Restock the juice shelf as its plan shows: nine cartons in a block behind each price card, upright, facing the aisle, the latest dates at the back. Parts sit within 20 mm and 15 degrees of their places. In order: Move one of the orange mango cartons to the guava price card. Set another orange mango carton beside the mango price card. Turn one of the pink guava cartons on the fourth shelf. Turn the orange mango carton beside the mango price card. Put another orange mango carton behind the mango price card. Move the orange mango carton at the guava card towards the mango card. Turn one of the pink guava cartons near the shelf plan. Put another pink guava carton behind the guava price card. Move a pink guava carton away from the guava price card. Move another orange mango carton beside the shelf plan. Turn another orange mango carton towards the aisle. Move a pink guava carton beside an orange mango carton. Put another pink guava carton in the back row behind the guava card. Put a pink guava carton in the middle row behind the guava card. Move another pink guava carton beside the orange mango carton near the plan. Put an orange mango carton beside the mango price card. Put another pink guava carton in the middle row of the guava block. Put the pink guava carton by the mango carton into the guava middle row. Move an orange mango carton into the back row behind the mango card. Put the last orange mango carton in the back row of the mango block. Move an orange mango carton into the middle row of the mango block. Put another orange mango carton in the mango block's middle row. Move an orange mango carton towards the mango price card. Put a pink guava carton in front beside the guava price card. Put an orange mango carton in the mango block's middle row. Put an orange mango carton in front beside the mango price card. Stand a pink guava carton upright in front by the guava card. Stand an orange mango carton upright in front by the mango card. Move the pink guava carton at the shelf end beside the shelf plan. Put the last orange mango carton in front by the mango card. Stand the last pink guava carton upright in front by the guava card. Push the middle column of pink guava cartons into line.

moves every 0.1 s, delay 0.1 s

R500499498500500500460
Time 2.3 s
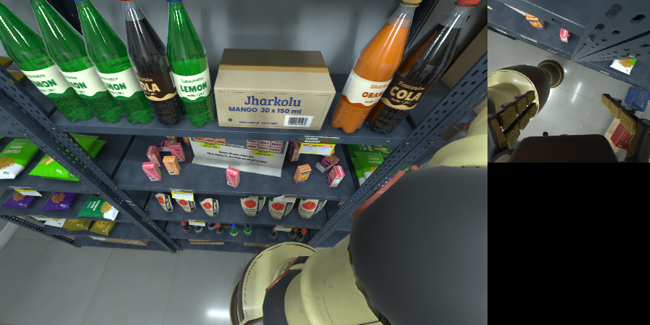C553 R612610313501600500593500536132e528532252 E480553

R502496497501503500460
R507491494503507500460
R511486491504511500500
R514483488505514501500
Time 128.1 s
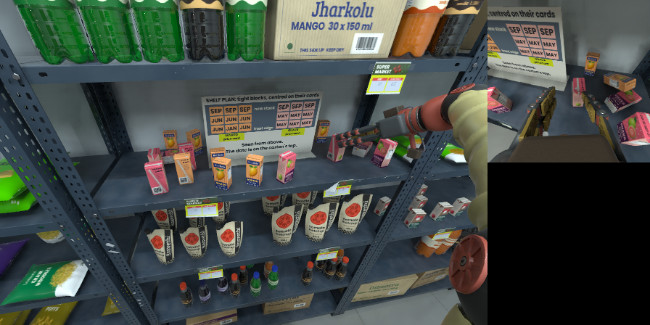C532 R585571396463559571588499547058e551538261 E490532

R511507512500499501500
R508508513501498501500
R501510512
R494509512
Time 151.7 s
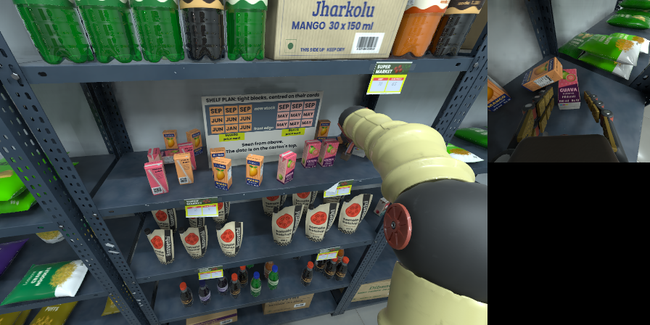C532 R611593419554561557573499432068e549542277 E490532

R499499499500500500460
R499498499
hold
R500498498500500500460
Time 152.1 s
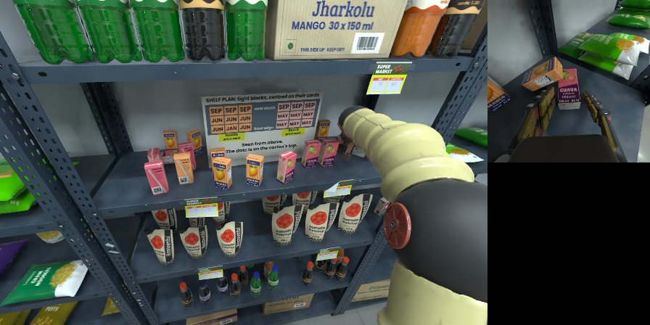C532 R611593419554562557573499432060e549542277 E490532

R499498498500500500460
R499498499500500500460
R499498499500500500490
R499498499500500500490
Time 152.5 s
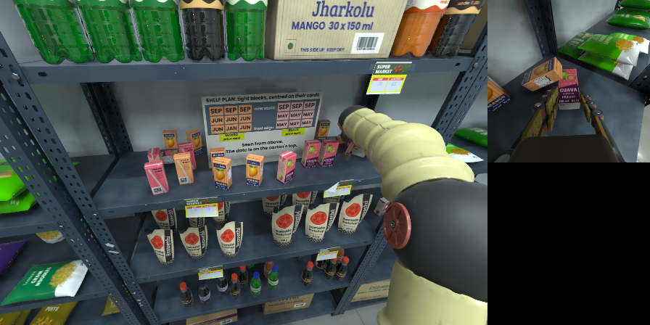C532 R611593419554562557573499432045e549542278 E490532

R501498498500500500490
R503498496
R505497494
R505497493
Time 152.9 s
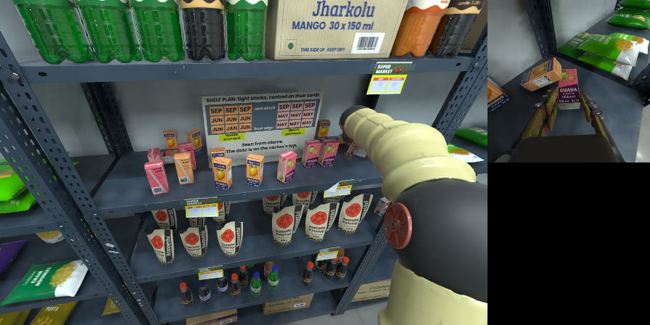C532 R612593418554562557573499432045e549542277 E490532

R505496493
R505496494
R505496494501500499500
R505497494
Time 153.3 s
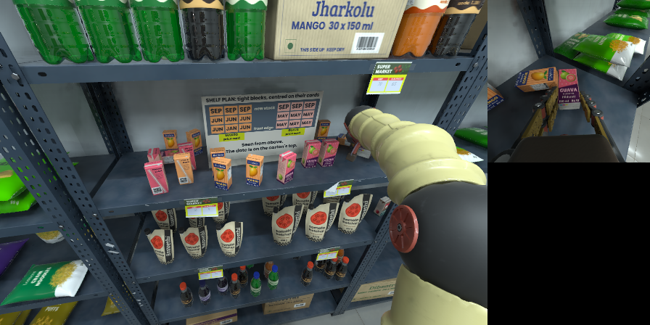C532 R615592416554562557573499432045e549542276 E490532

R505496493
R505494493
R504490492
R500487492501500499500
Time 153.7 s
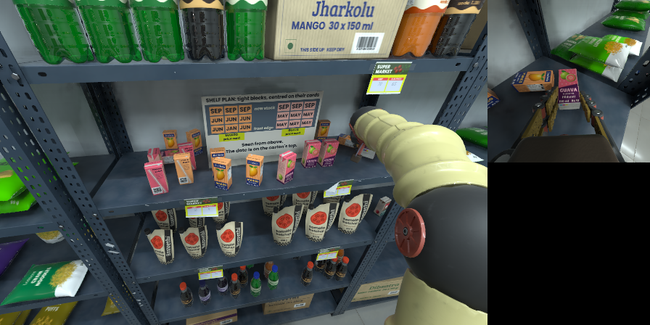C532 R617591414554561557573499432045e549541274 E490532

R497487493
hold
hold
hold
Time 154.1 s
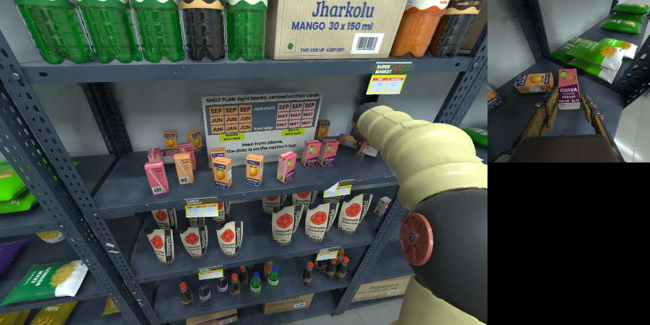C532 R617588412555561558573499432045e549541272 E490532

hold
hold
hold
hold
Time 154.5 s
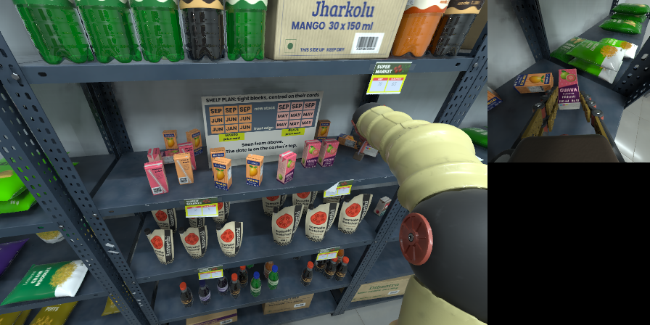C532 R617588412555561558573499432045e549540272 E490532

R499497498
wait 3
R490491491502498499500
R479483482503496498500
R469473475504494498500
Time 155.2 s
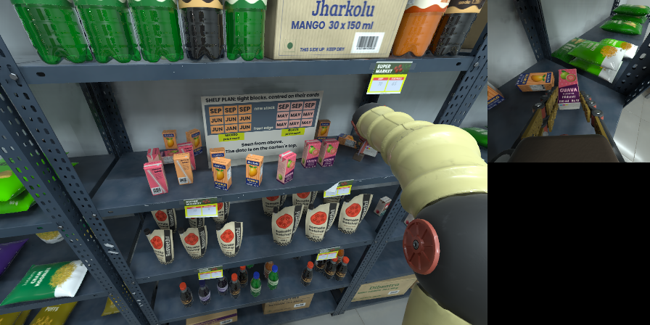C532 R614586409554559560575499433045e547540269 E490532

R464470474504493498500
R462470477504492498500
R460470480503492499500
R457471483502492499500
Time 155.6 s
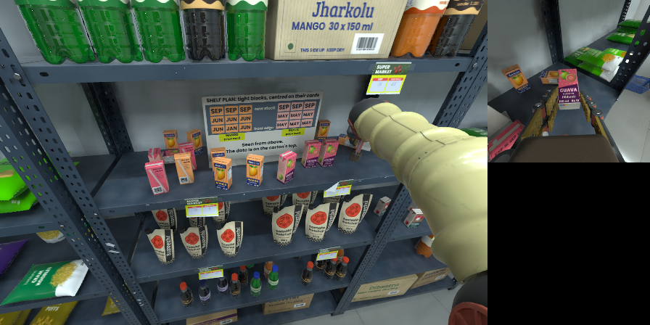C532 R599574400549553569581500442045e542537252 E490532

R454473484501492499500
R451479486501492500500
R449484487501492500500
R448488489500492500500
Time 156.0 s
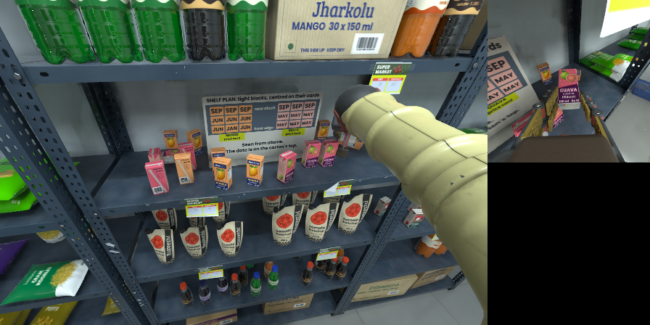C532 R579564393542551575587500451045e540537239 E490532

R447491490499491500500
R447494491500491501500
R446495492500491501500
R446496492499491501500
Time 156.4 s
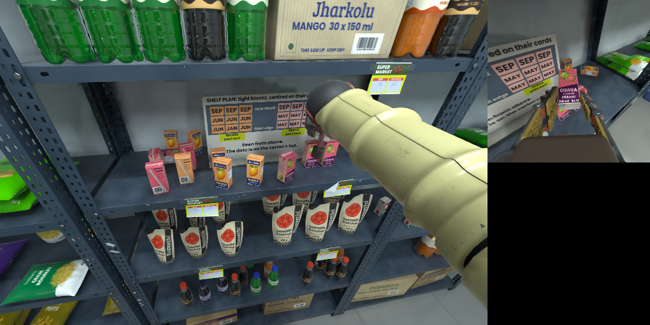C532 R556561389533551580593500462045e542538231 E490532

R446497492499491501500
R446497492499491501500
R446497492499491501500
R446497492500491501500
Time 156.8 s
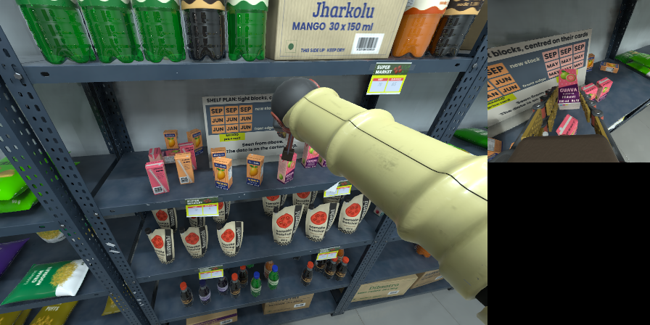C532 R532560386523552582597499474045e546538230 E490532

R446498492500491501500
R446498492499491500500
R446497493499491500500
R446497492499491501500
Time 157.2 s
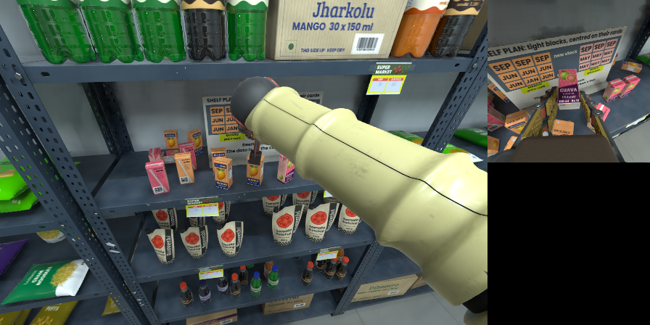C532 R508559382512553584599499486045e549538232 E490532

R446498492499490501500
R447498492500491501500
R447497492500491501500
R446497491499491501500
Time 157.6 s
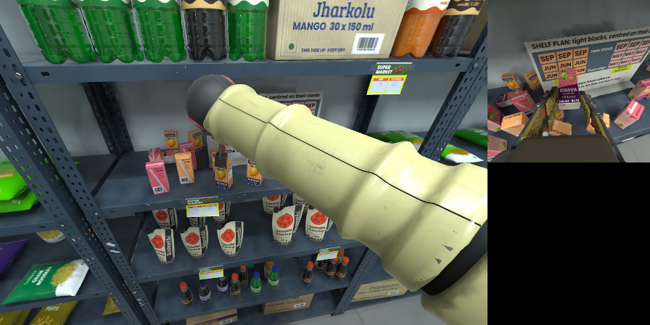C532 R484559379501553585600500499045e548537238 E490532

R446498491499491501500
R446499492500491500500
R446498492500491500500
R446499491500491501500
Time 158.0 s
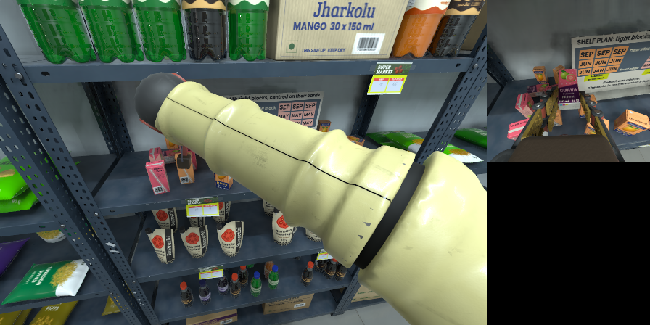C532 R461559375491554583599499511045e543537245 E490532

R447499490500491501500
R447500491500492501500
R447502491499492501500
R449507491499491500500
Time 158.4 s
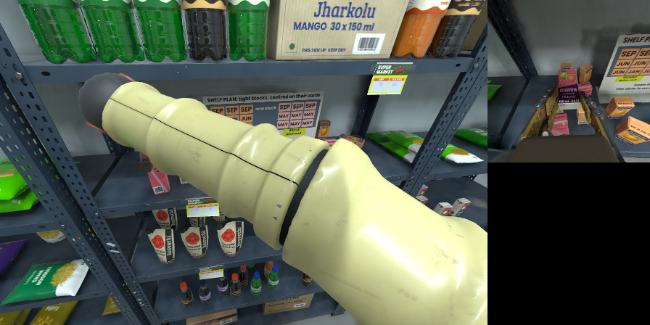C532 R437559371481555581597500523045e535537252 E490532

R453512491499492500500
R460519492499493500500
R467526493499493500500
R474534494498493500500
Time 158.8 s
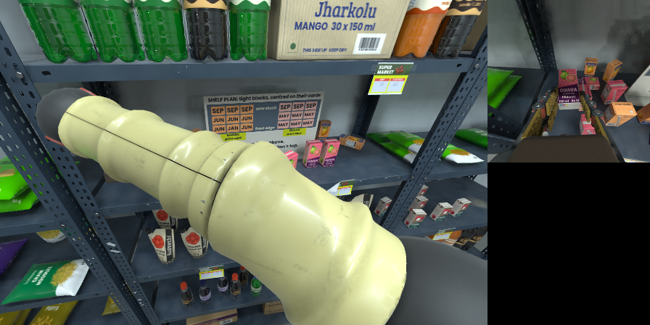C532 R418567368473557577594500533045e526538258 E490532

R481537495498495500500
R487534496498496500500
R493526497
R498513498
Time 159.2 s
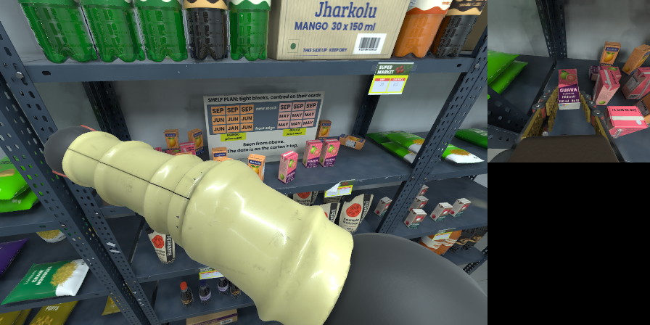C532 R410582366468560574592500540045e522540259 E490532

R501502498500499500500
hold
hold
hold
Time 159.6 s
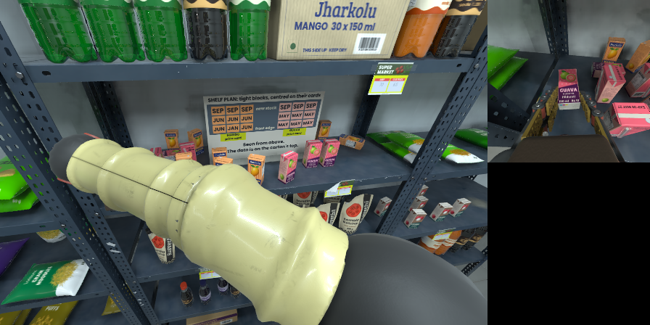C532 R409585366467560573591500541045e521540260 E490532

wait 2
R502498499
R503498500
hold
R503497499
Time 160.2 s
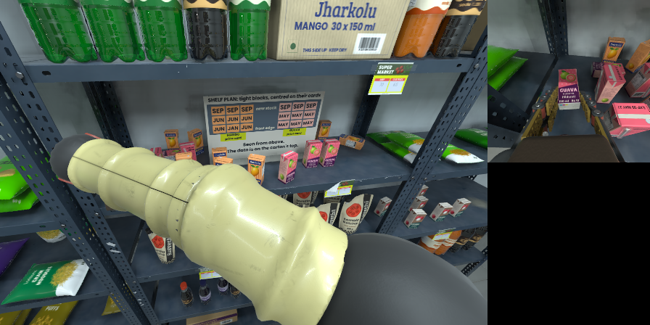C532 R409585366467560573591500541045e521540260 E490532

hold
hold
R500507500
R499516501500499499500
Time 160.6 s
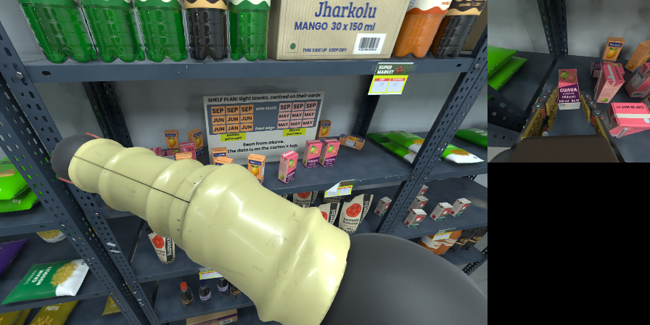C532 R410585366467560573591500541045e522540260 E490532

R500518501
R501512500500500500513
R502505498
R502500498
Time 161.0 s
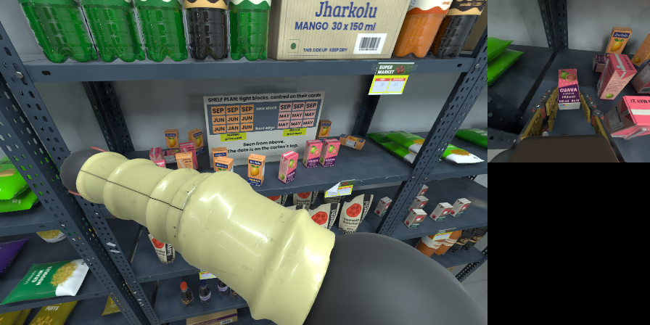C532 R409592367468561573591499541045e521541260 E490532

hold
hold
hold
hold
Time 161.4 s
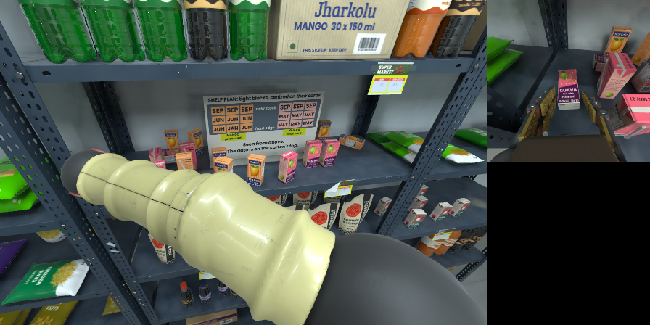C532 R409593367468560573591499541058e520541261 E490532

hold
R504494494
R506489489
R507484485499501501500
R508483483497502502500
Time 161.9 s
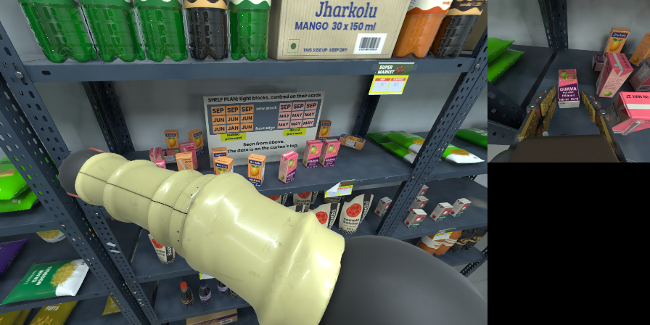C532 R410591365467560573591499541058e522541259 E490532

R507479481493503504500
R507476481489505507500
R508475482486506509500
R510476484485506509500
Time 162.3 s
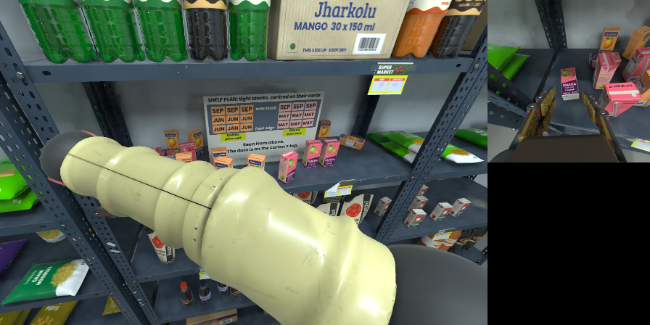C532 R413582357467565568593509536058e526539256 E490532

R512478486484507509500
R513480488484507509500
R515484491485507509500
R517486493485507510500
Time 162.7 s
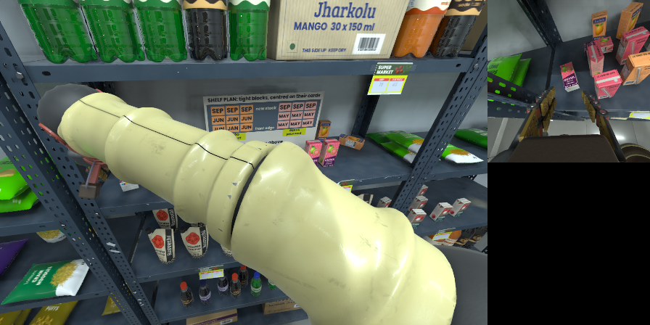C532 R417574351463574556593529523058e529537255 E490532

R520488495485507510500
R521491497485507510500
R522495499485507510500
R522497501485507510500
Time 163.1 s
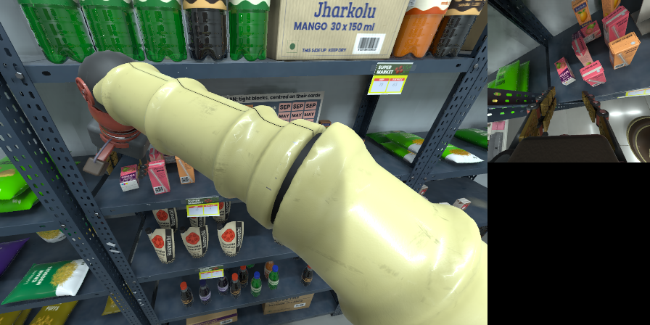C532 R425569349457580543589546504058e534537254 E490532

R523498502486507510500
R524501503486507509500
R524502503486508509500
R524502504486508510500
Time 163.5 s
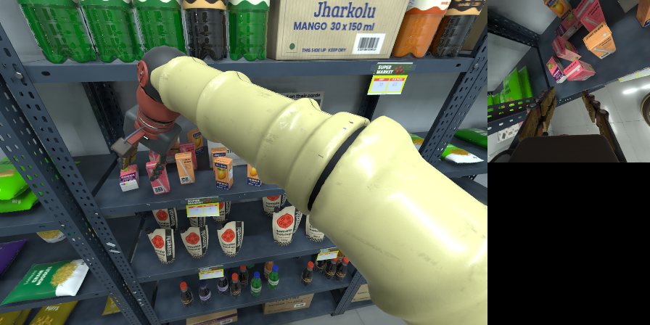C532 R434570350448580530580557484058e537536252 E490532

R525503503486507510500
R525504504485507509500
R525504504485507509500
R524504504486507509500
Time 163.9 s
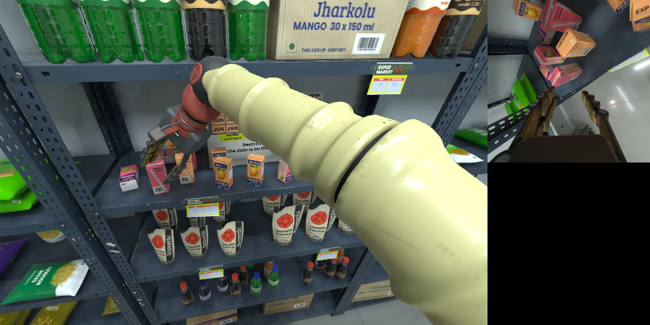C532 R444572352439577519568563462058e539536251 E490532

R524504504486507509500
R524505504485507509500
R523505505485507509500
R523504506485507509500
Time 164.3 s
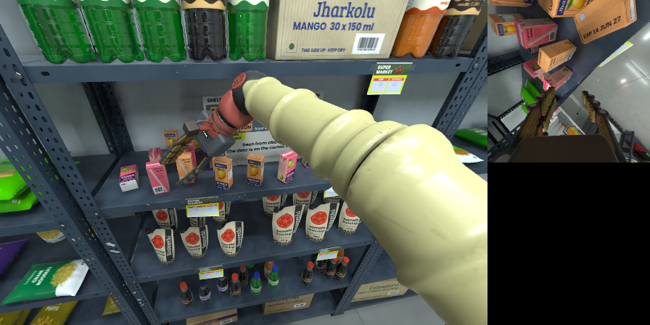C532 R455574354430571509554561442058e540537251 E490532

R522501508485506508500
R521500510484505508500
R518498513483505507500
R514495516483505506500
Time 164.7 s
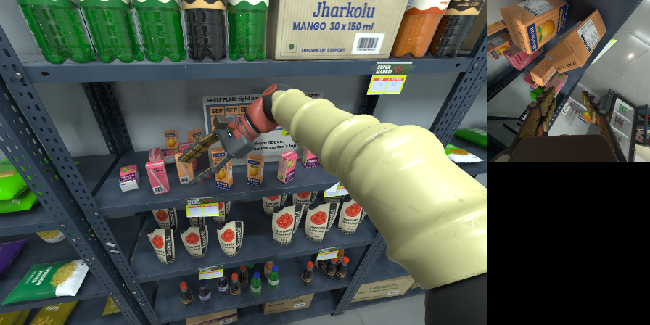C532 R464576358421562500540551424058e540537256 E490532

R508492519483505505500
R503491521482504504500
R498491523483503502500
R495492524484503501500
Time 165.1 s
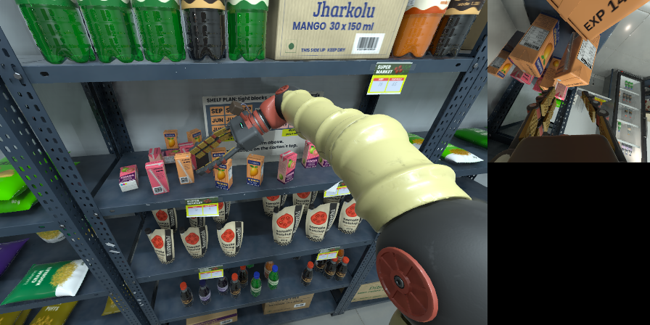C532 R467573366417554491530531410058e539539269 E490532

R494495520487503501500
R495497513490502500500
R498498505495501500500
hold
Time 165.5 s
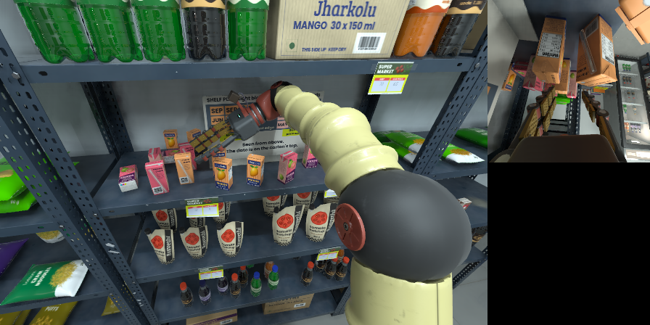C532 R465572375416552483527512404058e537542282 E490532

hold
hold
hold
hold
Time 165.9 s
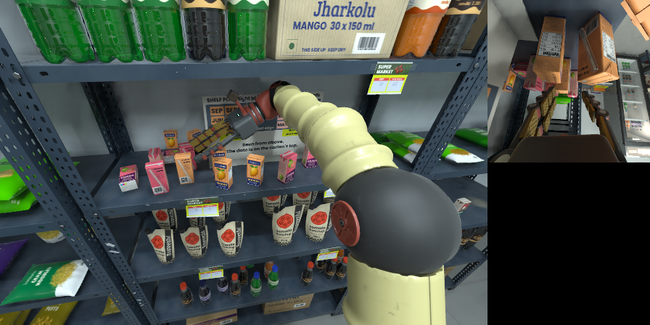C532 R464571376416551483526511404058e537543283 E490532

hold
R497500504497499499500
R493502508494499497500
R494505510494498497500
